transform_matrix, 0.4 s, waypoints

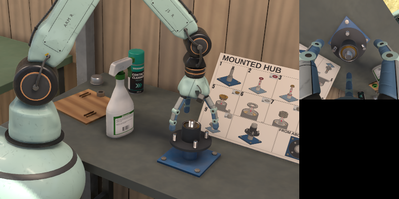R 294 -324 142, 0 0 -100, -18 98 0, 135, tips 0 -76 148, 65 38 148, -65 37 148. Base. Camera -923 -937 856, 76 48 -43, 54 -84 2
matrix: -0.984 -0.177 -0.005 0.294 -0.177 0.984 0.000 -0.324 0.005 0.001 -1.000 0.142; gripper: 0.135; thumb: 0.000 -0.076 0.148; index: 0.065 0.038 0.148; middle: -0.065 0.037 0.148
base: 0.000 0.000 0.000

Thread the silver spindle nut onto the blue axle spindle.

matrix: -0.984 -0.176 0.001 0.294 -0.176 0.984 0.001 -0.324 -0.001 0.000 -1.000 0.148; gripper: 0.133; thumb: 0.000 -0.071 0.147; index: 0.063 0.036 0.147; middle: -0.063 0.036 0.147
base: -0.001 0.001 0.001
